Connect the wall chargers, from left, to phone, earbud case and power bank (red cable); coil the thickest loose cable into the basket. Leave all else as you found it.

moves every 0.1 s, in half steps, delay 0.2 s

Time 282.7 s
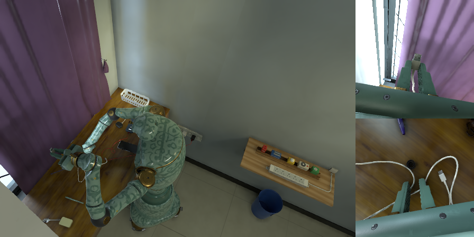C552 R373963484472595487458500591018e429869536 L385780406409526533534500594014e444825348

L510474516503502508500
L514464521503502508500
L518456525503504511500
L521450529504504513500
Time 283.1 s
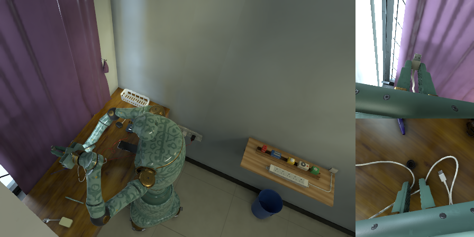C552 R373963484472595487458500591018e429869536 L386775409408521534535500594014e443822350

L523446530506504514500
L524442532506506514500
L524442532506506514500
L523444530506504514500
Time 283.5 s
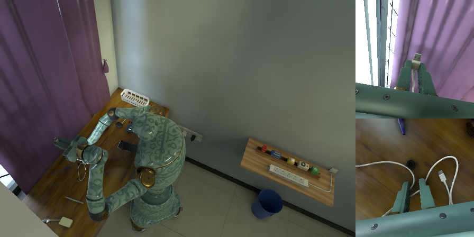C552 R373963484472595487458500591018e429869536 L392763416408510539539500592014e441817354

L523444530506506514500
L523442530506506514500
L525442531505508512500
L526442529505508512500
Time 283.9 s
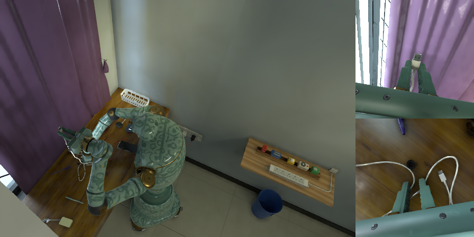C552 R373963484472595487458500591018e429869535 L396752422409501542542500591014e440811360

L525442526505508512500
L523440525506508510500
L525440526506508510500
L525442526506508510500
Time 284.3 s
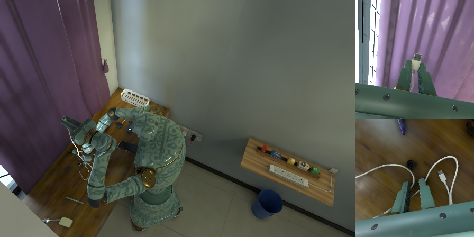C552 R373963484472595487458500591018e429869536 L401739428412492547547500588014e439804367

L524442524504510509500
L522446523504510509500
L520452522504508509500
L516460517505504507500
